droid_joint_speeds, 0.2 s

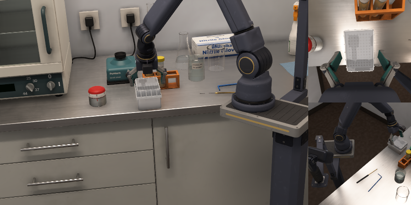R joints 3 24 26 122 -56 40 -70, 503 43 79, 29 -30 -91, -71 -70 0, 96. Camera -578 1256 749, 60 -69 -42, -77 -64 -6

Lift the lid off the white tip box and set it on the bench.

[-0.03, 0.12, -0.09, 0.00, -0.16, -0.09, 0.12, 0.17]
